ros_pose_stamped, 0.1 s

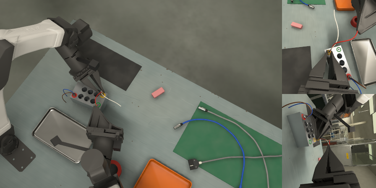R 312 124 124, 83 54 -11, 9 6 99, 0. L 376 170 70, -9 -69 -72, -99 15 -2, 10. Camera 198 -151 962, 27 23 -94, 64 -77 0
right_pose: {position: {x: 0.3124, y: 0.1237, z: 0.1239}, orientation: {x: 0.356, y: 0.653, z: 0.588, w: 0.318}}
right_gripper: {position: 0.0000}
left_pose: {position: {x: 0.3762, y: 0.1697, z: 0.0703}, orientation: {x: 0.603, y: -0.703, z: 0.252, w: 0.280}}
left_gripper: {position: 0.0103}

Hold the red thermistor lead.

right_pose: {position: {x: 0.3123, y: 0.1238, z: 0.1239}, orientation: {x: 0.356, y: 0.653, z: 0.588, w: 0.318}}
left_pose: {position: {x: 0.3746, y: 0.1696, z: 0.0693}, orientation: {x: 0.604, y: -0.702, z: 0.250, w: 0.282}}
left_gripper: {position: 0.0068}
